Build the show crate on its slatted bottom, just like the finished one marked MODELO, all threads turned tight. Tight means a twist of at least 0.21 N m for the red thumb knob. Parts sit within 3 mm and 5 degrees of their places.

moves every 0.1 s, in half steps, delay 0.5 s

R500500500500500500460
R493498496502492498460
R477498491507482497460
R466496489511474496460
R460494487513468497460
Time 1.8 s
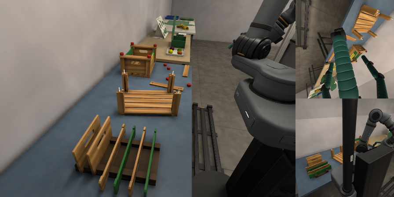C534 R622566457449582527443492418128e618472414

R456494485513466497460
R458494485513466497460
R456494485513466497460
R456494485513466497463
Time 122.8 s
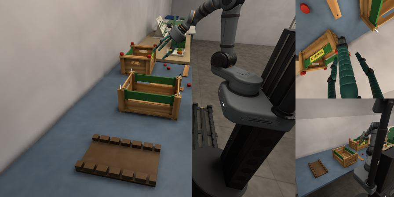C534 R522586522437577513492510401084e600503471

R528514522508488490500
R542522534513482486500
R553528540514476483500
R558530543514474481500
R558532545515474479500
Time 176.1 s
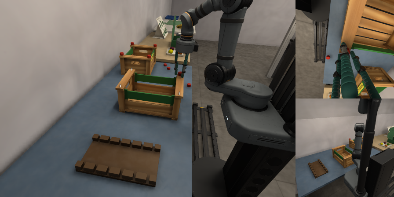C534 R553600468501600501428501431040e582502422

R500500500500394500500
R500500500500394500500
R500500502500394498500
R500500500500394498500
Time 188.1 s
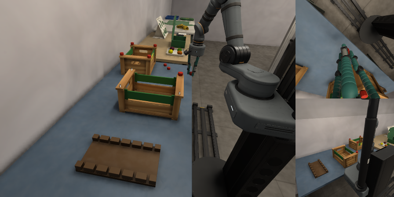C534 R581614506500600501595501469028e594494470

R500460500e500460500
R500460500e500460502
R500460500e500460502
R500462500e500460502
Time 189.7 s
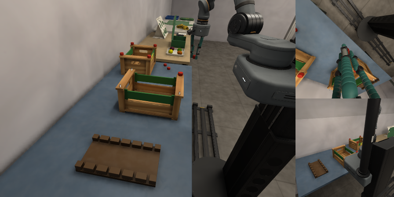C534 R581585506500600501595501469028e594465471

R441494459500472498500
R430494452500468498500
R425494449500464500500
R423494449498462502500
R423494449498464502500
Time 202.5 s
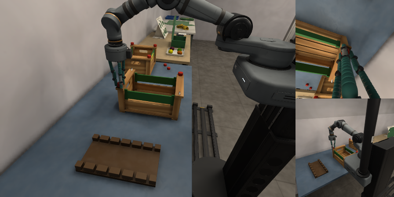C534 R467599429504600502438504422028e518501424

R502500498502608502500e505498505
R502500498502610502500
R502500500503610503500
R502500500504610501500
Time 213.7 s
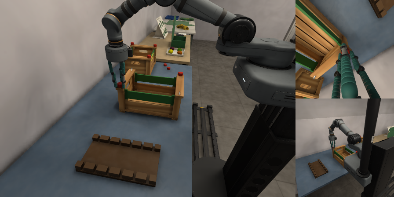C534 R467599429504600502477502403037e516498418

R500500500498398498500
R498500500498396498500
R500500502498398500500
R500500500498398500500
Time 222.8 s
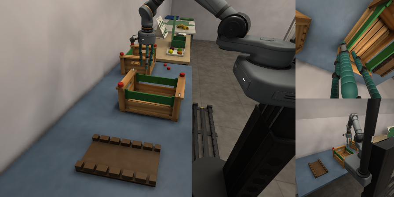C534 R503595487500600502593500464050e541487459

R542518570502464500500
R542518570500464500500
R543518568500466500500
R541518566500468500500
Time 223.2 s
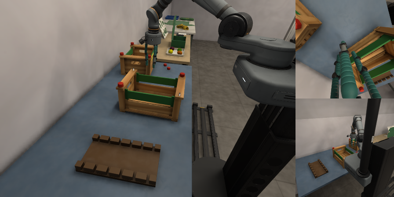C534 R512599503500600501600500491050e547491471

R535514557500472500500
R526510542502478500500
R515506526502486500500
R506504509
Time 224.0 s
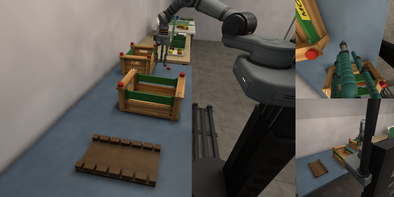C534 R528606530499600501593501537050e558504488

B500489500
R500500502 B499477500
B499465500
B500455500
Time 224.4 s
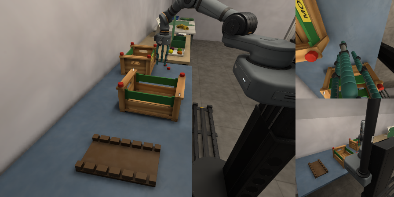C534 R528607530499600501592500538050e558504488

B500447499
B500441499
B500438500
B500437500
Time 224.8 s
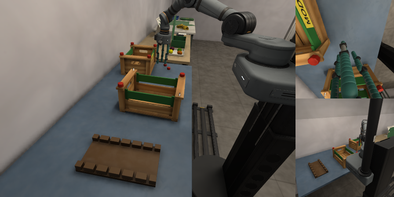C534 R530606536499600502592500538050e560504492

B499438500
B499441500
B500446500
B500454499
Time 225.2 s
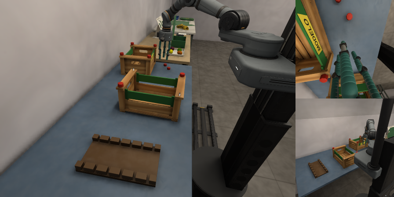C534 R536607564499600501593500538050e566504521

B500463499
B500474500
B500486500
hold
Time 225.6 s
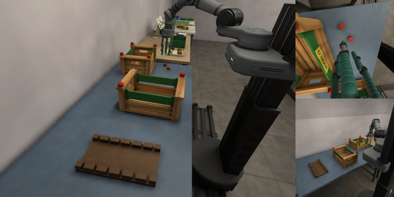C534 R542607587499600501593501538050e571504541

hold
hold
hold
hold
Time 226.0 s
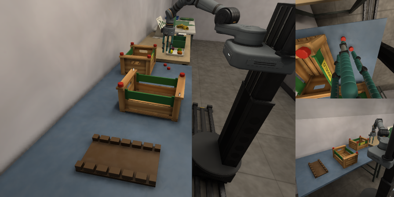C534 R546607602499600501593501538050e575504559

hold
hold
R500522500500490500500
R499548504500480500500
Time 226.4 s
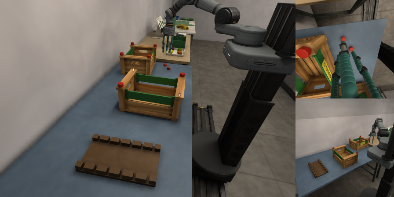C534 R545607601499600501593500538050e575504559

R499568506500472500500
R497574505500470500500
R498566502500476500500
R498550502502486502500
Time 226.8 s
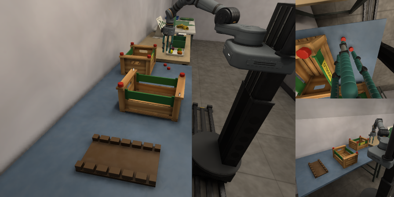C534 R545607602499600501592500539050e575504559

R498526502502494502500
R500508500
hold
hold
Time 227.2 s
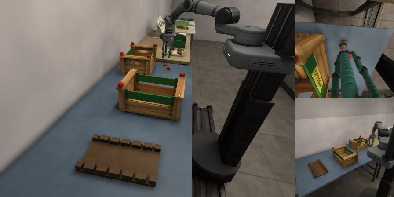C534 R545622602500600500583500556050e574515561

hold
hold
hold
hold
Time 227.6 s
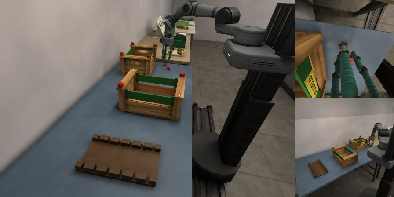C534 R545627603499600500580501560050e574520562

R498500500
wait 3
R504520499498500498500
R507540497497502495500
R504546499497502497500
R500542500
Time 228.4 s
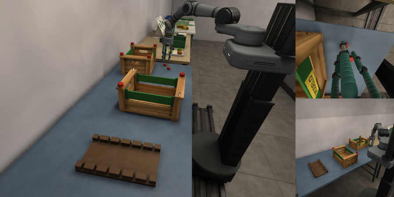C534 R545627603499600501580501560050e574520562

R502536500
R500528500
R500516502
hold
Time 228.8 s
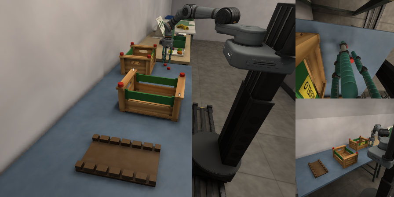C534 R546632602501600499581500559050e574526562

R500500502
R500500500500500500460
R500500500500500500460
R498500500500500500460
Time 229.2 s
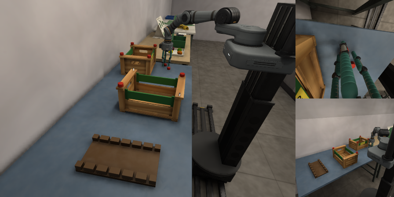C534 R546640602501600498581500559050e574536562

R500500500500500500460
R500500500500500500465
hold
hold
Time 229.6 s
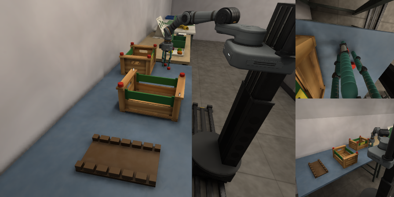C534 R546640602501600498581500559046e574536562

hold
hold
hold
R500470500500494500500
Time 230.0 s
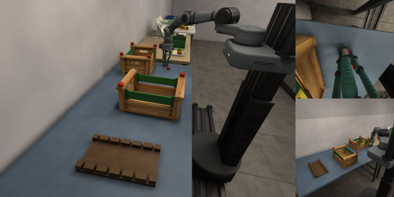C534 R546640602501600498581500559028e574536562

R500438500500488500500
R499410496500478500500
R496398489500468500500
R490392479498464498500
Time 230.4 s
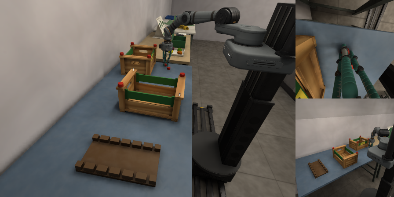C534 R546640602501600498581500559028e574536562

R486398468498464498500
R477404456498464498500
R469412442498462498500
R462426430498462498500
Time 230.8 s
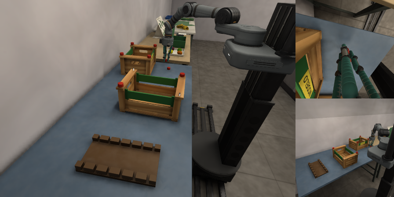C534 R545625602500600500572500569028e574522562

R458440419498464500500
R451452412498464500500
R450462410498464500500
R449472405498462500500
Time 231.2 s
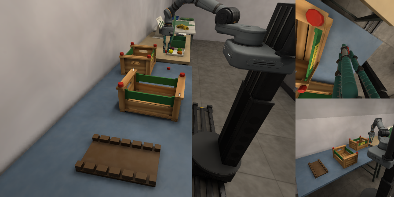C534 R541601593500600500547500588028e573497554

R447478405498462500500
R447480405498464500500
R448478407498464500500
R448478407500464500500e478490448
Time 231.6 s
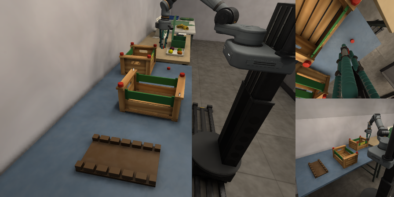C534 R532591577500600500525500597027e570488544

R449478405500464500500
R449478405498464500500
R447478405498464500500
R447480405500464500500
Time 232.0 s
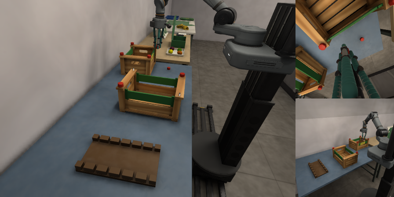C534 R521585556500600500497500600027e564482531

R448480407500464502500
R448478407498464502500
R449478405498464500500
R449482405500464500500
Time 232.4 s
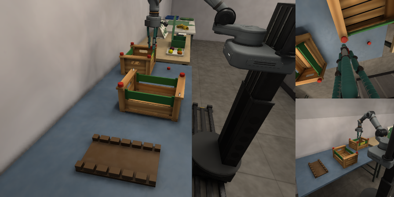C534 R508580533500600499466501594027e557479516

R447486405500464502500
R449490405500464502500
R450496410500464502500
R454514419500468500500
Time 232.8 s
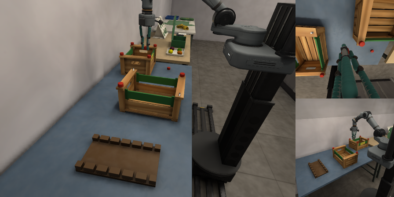C534 R497575512500600499441501581027e550480503

R463530435500472500500
R476534460498480502500
R491530486498490502500
R498526500500496502500
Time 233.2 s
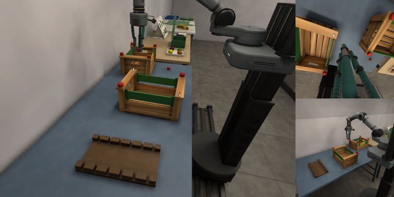C534 R487573493500600499423501564027e545484493

R500522502
R500514500
hold
hold
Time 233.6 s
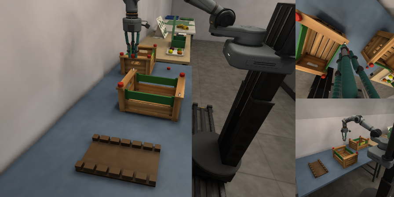C534 R480579481501600499413501549027e537492484

hold
R501514506
R504528511
R504538509
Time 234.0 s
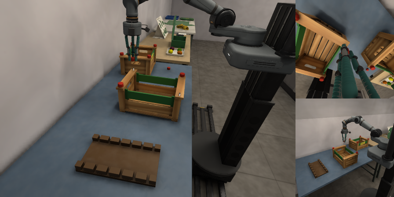C534 R480583481500600499412501548027e536493484

R501542504
R500540502
R498534500
R500526500
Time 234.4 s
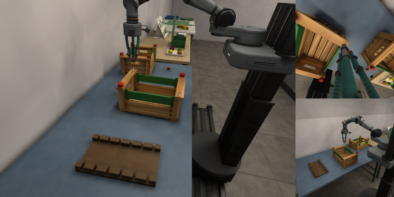C534 R480585482500600499412501548027e536494484

R500520500500492500500
R500510500500454500500
R500504500500414500500
R502500500500396500500
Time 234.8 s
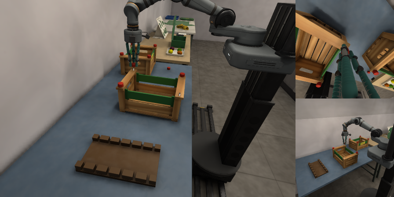C534 R481593483501600499412501548027e535497485

R502500500502400500500
R502500500502438500500
R502500500500478500500
hold
